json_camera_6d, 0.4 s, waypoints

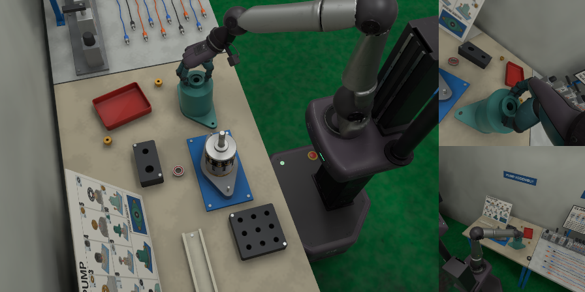R -70 -203 1285, -4 49 87, -98 14 -13, 42, tips 15 18 124, 24 74 125, 6 75 126, -11 42 56, -22 42 51. Base. Camera 2022, 4 -49 -87
{"arm": {"position": [-0.070, -0.203, 1.285], "rotation": [0.188, 0.858, -0.478, -0.981, 0.142, -0.131], "gripper": 0.042, "thumb": [0.015, 0.018, 0.124], "index": [0.024, 0.074, 0.125], "middle": [0.006, 0.075, 0.126], "ring": [-0.011, 0.042, 0.056], "little": [-0.022, 0.042, 0.051]}, "base": [0.000, 0.000, 0.000]}

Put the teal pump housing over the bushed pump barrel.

{"arm": {"position": [-0.070, -0.208, 1.280], "rotation": [-0.148, 0.859, -0.490, -0.988, -0.151, 0.034], "gripper": 0.028, "thumb": [0.017, 0.048, 0.116], "index": [0.023, 0.058, 0.121], "middle": [0.005, 0.059, 0.120], "ring": [-0.011, 0.043, 0.056], "little": [-0.022, 0.042, 0.050]}, "base": [0.000, 0.000, 0.000]}
